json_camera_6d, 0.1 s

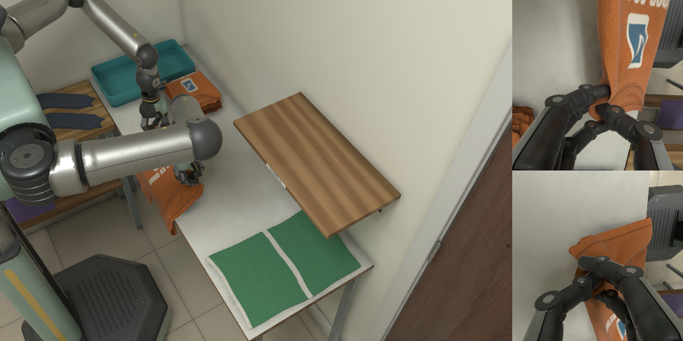R -213 27 1614, -3 64 77, -85 39 -36, 0, tips 0 -4 142, 23 -13 140, 0 11 149, -23 -4 143. L -347 -142 1755, -3 64 77, -86 38 -34, 0, tips 0 6 142, 23 5 142, 0 -10 149, -23 13 140. Base. Camera 2130, 1 -62 -78
{"right": {"position": [-0.213, 0.027, 1.614], "rotation": [0.526, 0.666, -0.529, -0.850, 0.387, -0.357], "gripper": 0.000, "thumb": [0.000, -0.004, 0.142], "index": [0.023, -0.013, 0.140], "middle": [0.000, 0.011, 0.149], "ring": [-0.023, -0.004, 0.143]}, "left": {"position": [-0.347, -0.142, 1.755], "rotation": [0.508, 0.674, -0.537, -0.861, 0.375, -0.343], "gripper": 0.000, "thumb": [0.000, 0.006, 0.142], "index": [0.023, 0.005, 0.142], "middle": [0.000, -0.010, 0.149], "ring": [-0.023, 0.013, 0.140]}, "base": [0.000, 0.000, 0.000]}

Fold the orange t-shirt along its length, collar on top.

{"right": {"position": [-0.199, 0.027, 1.628], "rotation": [0.526, 0.666, -0.529, -0.851, 0.407, -0.333], "gripper": 0.000, "thumb": [0.000, 0.014, 0.130], "index": [0.023, -0.014, 0.139], "middle": [0.000, -0.009, 0.139], "ring": [-0.023, -0.009, 0.140]}, "left": {"position": [-0.333, -0.142, 1.769], "rotation": [0.529, 0.666, -0.526, -0.849, 0.409, -0.336], "gripper": 0.000, "thumb": [0.000, -0.012, 0.131], "index": [0.023, 0.010, 0.140], "middle": [0.000, 0.012, 0.139], "ring": [-0.023, 0.013, 0.140]}, "base": [0.000, 0.000, 0.000]}
